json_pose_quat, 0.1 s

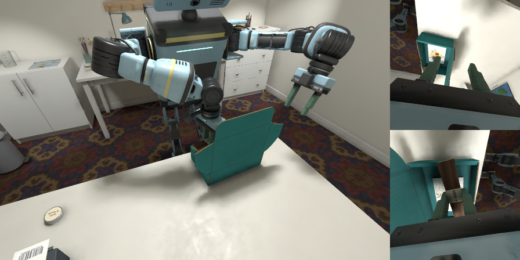R 480 -74 928, -1 0 -100, -97 -25 1, 27. L 568 218 1056, 4 -35 -94, 100 6 2, 60. Base. Camera 954 -304 1391, -74 27 -62, 36 93 -2
{"right": {"position": [0.480, -0.074, 0.928], "rotation": [0.003, 0.790, -0.613, -0.004], "gripper": 0.027}, "left": {"position": [0.568, 0.218, 1.056], "rotation": [0.134, 0.674, 0.717, -0.116], "gripper": 0.060}, "base": [0.000, 0.000, 0.000]}

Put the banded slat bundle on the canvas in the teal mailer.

{"right": {"position": [0.472, -0.028, 0.915], "rotation": [0.001, 0.793, -0.609, 0.000], "gripper": 0.021}, "left": {"position": [0.569, 0.217, 1.056]}}
